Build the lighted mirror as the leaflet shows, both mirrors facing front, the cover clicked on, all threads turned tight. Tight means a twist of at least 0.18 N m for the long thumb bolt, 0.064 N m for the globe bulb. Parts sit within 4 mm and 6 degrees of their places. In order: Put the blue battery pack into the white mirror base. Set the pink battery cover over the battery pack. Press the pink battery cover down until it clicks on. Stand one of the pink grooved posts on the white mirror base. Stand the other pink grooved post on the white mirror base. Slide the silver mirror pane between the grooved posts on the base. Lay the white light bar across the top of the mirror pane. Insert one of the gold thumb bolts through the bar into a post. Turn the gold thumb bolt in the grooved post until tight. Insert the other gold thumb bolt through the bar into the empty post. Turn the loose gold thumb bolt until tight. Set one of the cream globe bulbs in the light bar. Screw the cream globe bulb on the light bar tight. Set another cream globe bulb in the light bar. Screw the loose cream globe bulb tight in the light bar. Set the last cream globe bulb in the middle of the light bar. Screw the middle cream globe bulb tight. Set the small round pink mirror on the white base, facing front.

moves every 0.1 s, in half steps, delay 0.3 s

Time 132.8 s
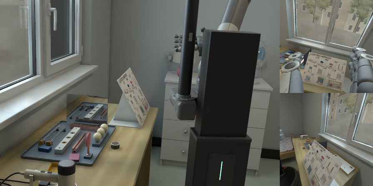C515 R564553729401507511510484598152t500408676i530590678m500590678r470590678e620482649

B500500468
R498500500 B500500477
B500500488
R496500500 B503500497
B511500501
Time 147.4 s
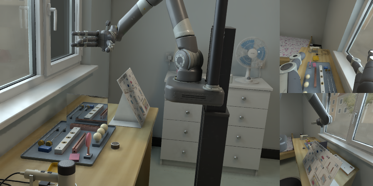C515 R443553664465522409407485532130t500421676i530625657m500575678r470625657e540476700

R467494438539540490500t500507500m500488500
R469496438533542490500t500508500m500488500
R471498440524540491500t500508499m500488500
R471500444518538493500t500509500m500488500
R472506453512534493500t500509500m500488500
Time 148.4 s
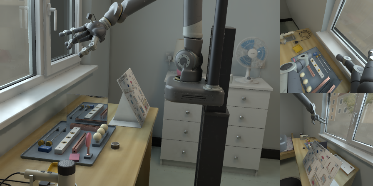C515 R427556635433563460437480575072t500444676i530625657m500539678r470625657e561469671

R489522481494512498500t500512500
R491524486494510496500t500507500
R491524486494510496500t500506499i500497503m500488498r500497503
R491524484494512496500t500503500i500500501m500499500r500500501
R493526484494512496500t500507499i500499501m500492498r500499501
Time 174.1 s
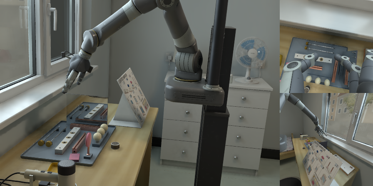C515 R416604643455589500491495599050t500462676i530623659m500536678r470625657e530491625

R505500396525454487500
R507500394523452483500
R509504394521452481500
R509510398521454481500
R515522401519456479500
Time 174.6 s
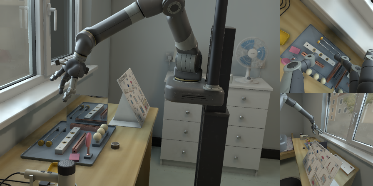C515 R418604614464593504446475580050t500462676i530623659m500536678r470625657e532498614

R521536405517458479500
R528554419515460479500e472556469
R533570436513462477500e473558473
R538582452511462477500
R538588468509466478500
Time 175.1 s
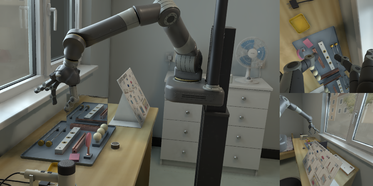C515 R423611586480597510413477544050t500462676i530623659m500536678r470625657e525512606

R537586484505470482500
R534582492505474484500
R528570497503480486500
R522558497502486490500
R514544499500490494500
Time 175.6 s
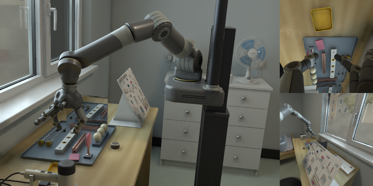C515 R433634576495599516401493512050t500462676i530623659m500536678r470625657e518525602

R508532500500492494500
R502516500
hold
R502498500
hold
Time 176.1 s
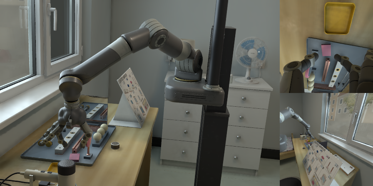C515 R438647576502598518400502500050t500462676i530623659m500536678r470625657e515531601

hold
R500500500
hold
hold
R500514500
R500530500
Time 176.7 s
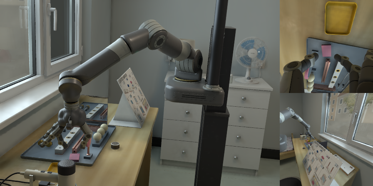C515 R438647575502598517400502500050t500462676i530623659m500536678r470625657e515531601

R500540500
R500540500500500502500
R500536502e500524490
R500530502
R500524500
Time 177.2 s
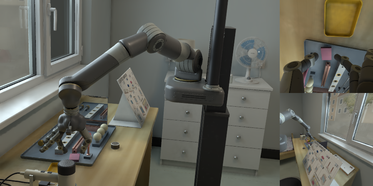C515 R438655575501598518400501500050t500462676i530623659m500536678r470625657e513536600

R500518500
hold
hold
hold
Rt500505500i500502498m500495500
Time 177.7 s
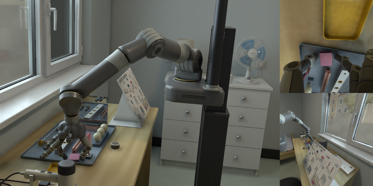C515 R438661576501598518400501500050t500462676i530623659m500536678r470625657e513540598

R502502500
Rt500506500m500495500
Rt500506500m500495500
Rt500505500m500495500
Rt500501500m500499500
Rt500503499i500501499m500494499r500498502
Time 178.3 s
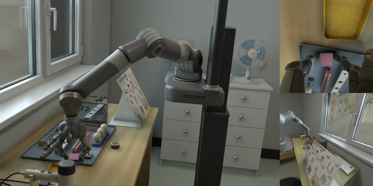C515 R438661575501598518400501500040t500468676i530622659m500531678r470625657e513540598

R500504502498502498500t500506498i500497502m500490497r500493506
Rt500507498i500493506m500489497r500493506
Rt500507498i500492506m500488497r500492506
R502502500500498500500t500507498i500494504r500492506
Ri500495503r500492506
Ri500493504r500492505
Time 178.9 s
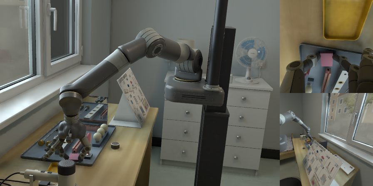C515 R438661576501599517400501501037t500470676i530614666m500530678r470618663e512539599

Ri500492505r500492505
R500500502i500492505r500492505
R500484502500502500500i500493504r500492505
R496462502500504502500i500496502r500492504
R490444502498508506500
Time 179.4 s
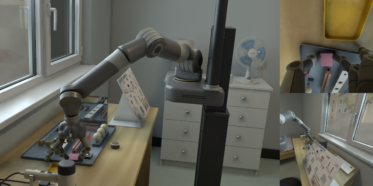C515 R438661575501599517400501500036t500470676i530604672m500530678r470606671e513539599

R482434501498512508500i500498501
R468426500498516510500i500498501r500496501
R454420502495520512500
R448416503495524516500
R446412503493526518500
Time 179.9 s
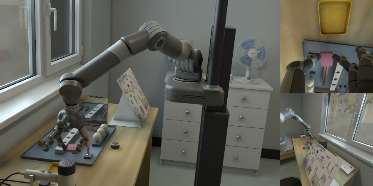C515 R434646576497599515401495509036t500470676i530599675m500530678r470597675e515530601

R448412501491528518500
R446412503491530518500e506480506
R446414507489530517500e506482506
R447414509487532517500
R449416525487534517500
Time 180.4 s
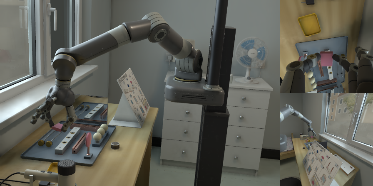C515 R419622576484598510408482535036t500470676i530598675m500530678r470594676e517523604

R450420540485534519500
R455434558483534519500
R462446576481536517500
R469462591479538515500
R479474597479538515500
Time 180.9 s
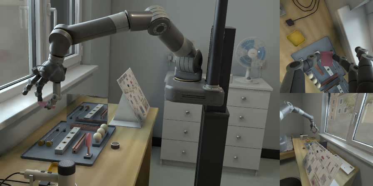C515 R404600585470595504429474565036t500470676i530598675m500530678r470594676e518514608

R487486601479538515500
R493494604477538513500e515464527
R493500604476538509500
R493500604476538507500
R493500604476538507500
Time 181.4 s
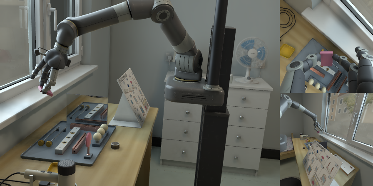C515 R399593612458590498461484591036t500470676i530598675m500530678r470594676e522502617

R495500606476540505500
R495500604474540503500
R493500604474538501500
R493500604474538497500
R493500604474538495500
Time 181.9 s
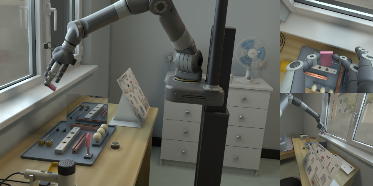C515 R397593641451587493498507600036t500470676i530598675m500530678r470594676e520494629

R493500604474538493500e464506536
R493500606474538491500e460512534
R493500604477538489500e456516536
R493502604479538489500e454520538
R497510604479538487500e452524540
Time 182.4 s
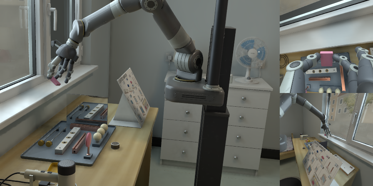C515 R395594670453587489535530589036t500470676i530598675m500530678r470594676e511494641

R503516602479538485500e450530544
R509524601481536485500e452532544
R515532597483536483500
R522542591483536481500
R526550585485536481500
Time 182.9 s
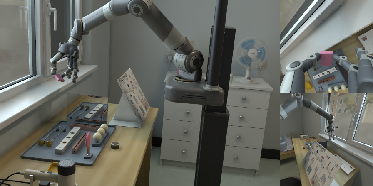C515 R395597698460591487568539562036t500470676i530598675m500530678r470594676e498501652

R532558578487534481500
R537562570489534481500
R541566566491534482500
R543570564491532482500
R543570562493530482500
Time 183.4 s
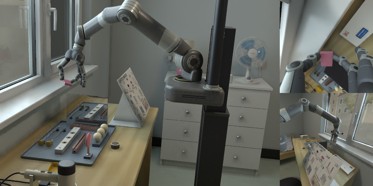C515 R403612721473595485591531529036t500470676i530598675m500530678r470594676e486512664

R541570560493528482500
R543570560495528482500e470558537
R543570560497526484500e472560535
R539566556497522486500
R536560550499518488500
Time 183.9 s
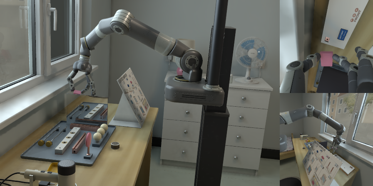C515 R416631738485598484599515499036t500470676i530598675m500530678r470594676e478526674

R530552542498516490500
R523544529498512492500
R515536521500508494500
R509528512500506496500
R504516506
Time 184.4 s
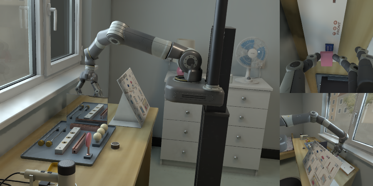C515 R425647751494598483598503482036t500470676i530598675m500530678r470594676e473539684

R500504502502502500500
hold
hold
hold
hold
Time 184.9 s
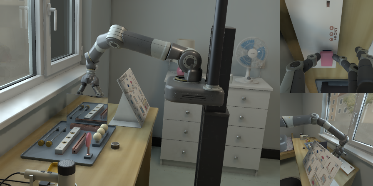C515 R426651752495599484598501479036t500470676i530598675m500530678r470594676e473542685

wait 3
R500502500498500500500
R502506500
R502508500498498500500
R502508498496498500500
R502510498
R502510500
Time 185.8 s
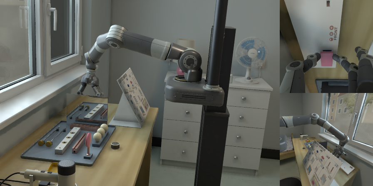C515 R426652752495598483598501479036t500470676i530598675m500530678r470594676e472543686

R500508500
R500508500
R500506500
hold
R500500500
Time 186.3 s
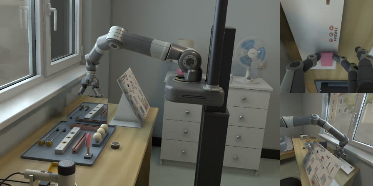C515 R426655752495598481598501479036t500470676i530598675m500530678r470594676e472544687

hold
hold
Rt500504499m500495499
Rt500499500m500499500
Rt500498500m500501500
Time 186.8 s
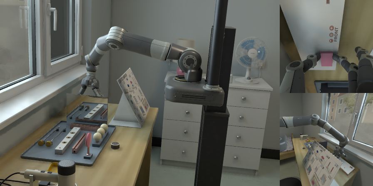C515 R426655752495598481598501479036t500470676i530598675m500530678r470594676e472544687

R502496500t500497500m500503500
R504482496502500500500t500496500m500504500
R508472490506500498500t500496500i500502499r500502499
R523480477514500497500i500514492r500516492
R534494468522500495500t500498500i500516490r500520489
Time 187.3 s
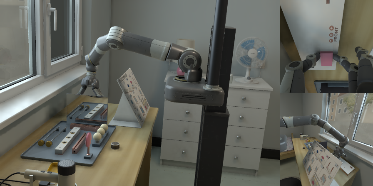C515 R427655752495598481598501479041t500467676i530598675m500532678r470594676e472543686

R532500470522500493500i500515490
R523500477518500495500i500513490r500516489
R515502489i500511491
Ri500508493r500508493
R500500502500500498500i500505496r500503497
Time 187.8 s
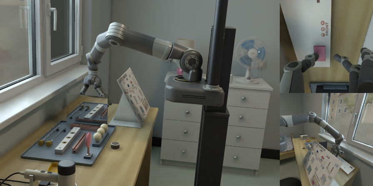C515 R433651746499600497598501480047t500464676i530614665m500535678r470613666e473538667

Rr500502498
Rr500503497
hold
R500502500r500505496
R500506498
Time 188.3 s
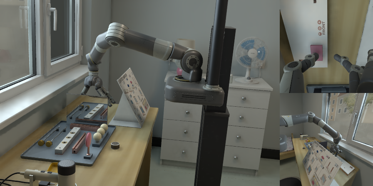C515 R434651745500600499598500480048t500464676i530625657m500535678r470621661e473538666

R500508498
R500510500r500501499
R500510500
R502514500
R502518500
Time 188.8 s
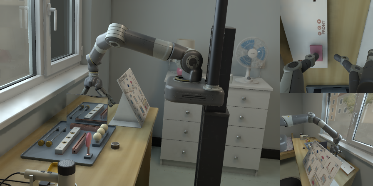C515 R434653745500600499598500480047t500464676i530625657m500535678r470625657e473539666

R502520500t500498501
R504524500
R504526500t500497501
R504530500t500496502
R504534500e492532500
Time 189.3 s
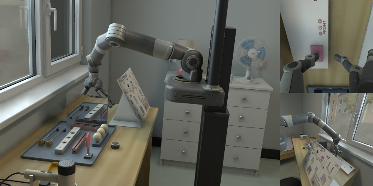C515 R434653745497600500598503480046t500466675i530625657m500535678r470625657e473539666

R498502502500500498500t500494503e500500500
Re502494502
R498504502498500496500
Rt500499500
hold
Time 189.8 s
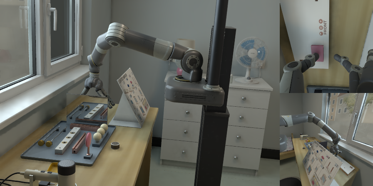C515 R433653745495600501598505480048t500463676i530625657m500535678r470625657e474538666

Rt500501500
R502498500t500505500m500495500
R502482500
R500460498500500500500t500506500m500495500
R496440494500500504500t500506500m500495500
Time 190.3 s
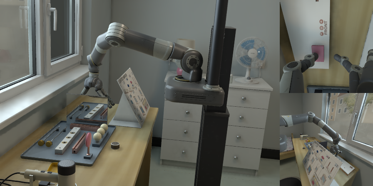C515 R433653745496600500598504480048t500462676i530625657m500534678r470625657e474538666

R493430484500500508500t500501500m500499500
R484424467499500512500t500504499i500498502m500494499r500498502
R476420453501500516500t500501500i500500499m500499500r500499500
R473420445501500518500t500504499i500499501m500495499r500499501e539444450
R471420440499498520500t500501500i500501499m500499500r500501499e543446450
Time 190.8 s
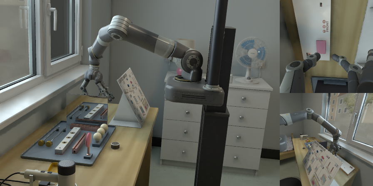C515 R431637741490599500598510480035t500469676i530624657m500528678r470624657e479526661

R473424437499498520500t500503499i500501499m500495499r500502498
R476428429499500520500t500501500i500503497m500502500r500503497
R478436421497498520500r500503497
R482444415497498520500m500503501r500504496
R488456411497498518500i500504496
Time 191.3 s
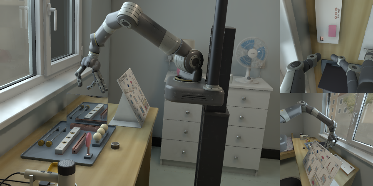C515 R423615724471596500594528481028t500472675i530622660m500523677r470622660e492511647

R493464404495498514500
R495474400494498510500
R499484398492496506500
R503492398490496502500e542492462
R505496396488496495500e534498466
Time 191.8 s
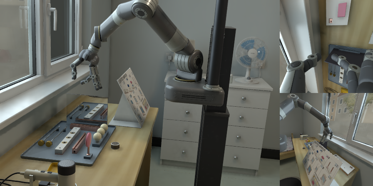C515 R420603698457590496589542481031t500472676i530622659m500526678r470622660e509500633

R505500396486494491500e525500473
R505502396485494487500
R507508398483494481500r500505496
R509516400481494479500
R515530407481492477500r500503497
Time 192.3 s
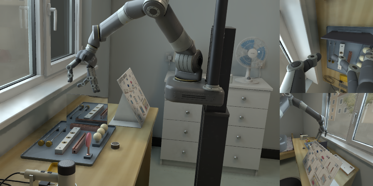C515 R421602669462591484592535480031t500472676i530622659m500526678r470622660e518499624

R522544415481492473500
R527562431479492471500r500499501
R533578448479492473500
R536588468479492473500
R537592482481492473500
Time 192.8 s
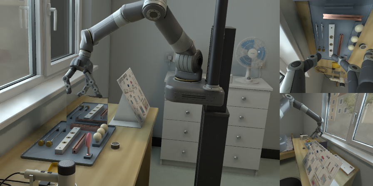C515 R427612644485593467598509482031t500472676i530622659m500526678r470625656e513504623

R534590494483494477500
R530580499487496481500e445554517
R526568501489496485500e455550514
R520556501491496490500
R512544501494498492500
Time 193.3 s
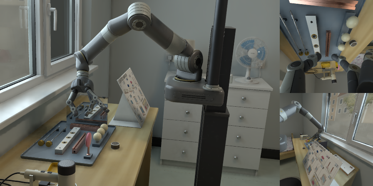C515 R437636638509587452598484489031t500472676i530622659m500526678r470624657e497517628

R506530502
R502514500498500498500
hold
hold
R500500500
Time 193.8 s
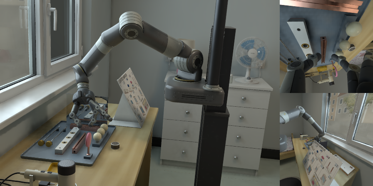C515 R440647638515584448597477492031t500472676i530622659m500526678r470624657e491525630

hold
hold
hold
R500512500502500502500
R502528500
R502536500
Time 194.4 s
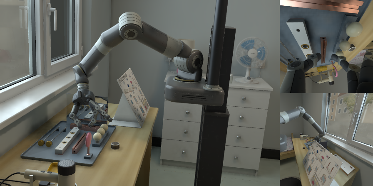C515 R440647638515584448597477492031t500472676i530622659m500526678r470624657e490525630

R500538502500500502500
R500534502
R500528500
R500522500
R500516500
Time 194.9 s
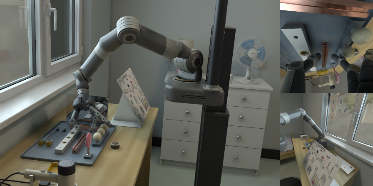C515 R440656638514584448597478492031t500472676i530622659m500526678r470624657e488531630

R500508500
R500504500
hold
Rt500499501
Rt500503501i500503497m500496500
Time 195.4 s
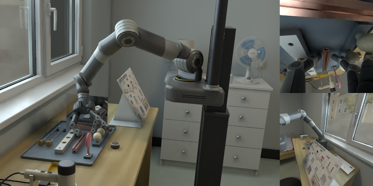C515 R440660638514584448597479492030t500472675i530622659m500526678r470624657e487533630

Rt500504500m500495500
Rt500505500m500495500
Rt500506500i500503497m500495500
Rt500505500m500495500
R500502502t500501500m500499500
Rt500509496i500502498m500484493r500497502
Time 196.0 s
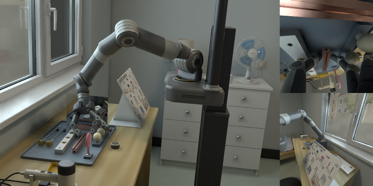C515 R440660638514585448597479492022t500476676i530621660m500522678r470624657e487533630

Rt500519491i500499501m500469484r500494505
Rt500527487i500495504m500459477r500493506
Ri500493505r500492506
Ri500492506m500461479r500492506
Ri500492505r500492506
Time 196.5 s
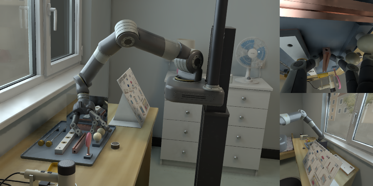C515 R440660638514585448597479492016t500479675i530619662m500519677r470620660e487534630

Ri500492505r500492505
Ri500493504r500492505
R500492500i500493504r500492505
R500474500i500493504r500492505
R502454500502502502500
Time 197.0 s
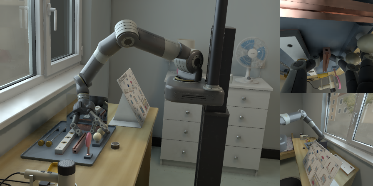C515 R440660638514585448597479492015t500480675i530607670m500518677r470608669e487534630

R502438500504502504500
R502424500508502506500i500497501e543444480
R500410502509504510500e557434477
R502402502511504513500e567426479
R502396504511504515500i500497501e575424482
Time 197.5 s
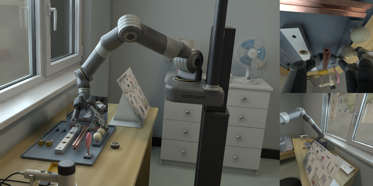C515 R440649639511586450598481490015t500480675i530599675m500518677r470599675e494523627

R502394504513504517500
R502394502515506517500
R502394504517506517500
R500394510517506517500
R497398520517506517500
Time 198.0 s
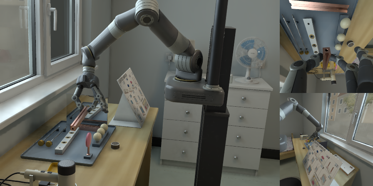C515 R440621640496592461599497484015t500480675i530595676m500518677r470599675e516502622

R496404536517506517500
R493414552519506515500e556482493
R489430570521506515500
R486448583521506513500
R485466593521506511500
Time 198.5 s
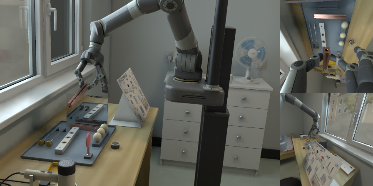C515 R439593646479595478596517479015t500480675i530595676m500518677r470599675e538491620

R483482599521508511500
R483494601522508509500
R483498601524508505500
R483500603524508503500e460518498
R483500599524508501500
